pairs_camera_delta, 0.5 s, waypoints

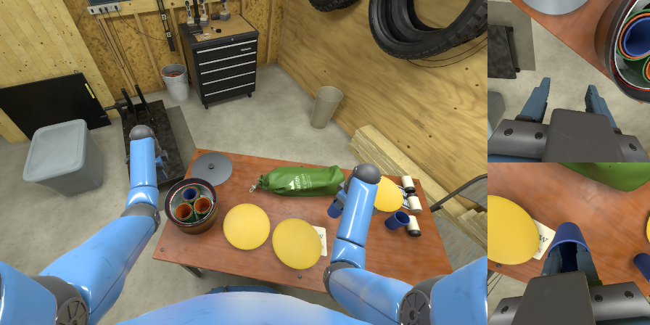R 383 170 830, 1 59 81, 84 -45 32, 26. L -352 38 911, 1 59 81, 29 77 -57, 56. Base. Head 0 54. Camera 927, 0 -59 -81

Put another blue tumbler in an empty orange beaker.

R: position x=-156 y=-21 z=-16 rotation rx=+0.0 ry=-0.7 rz=-0.1 grip=+3 | L: position x=-4 y=+0 z=+4 rotation rx=+0.2 ry=-0.6 rz=+0.2 | base forward=+0 left=+0 turn_left=+0.0
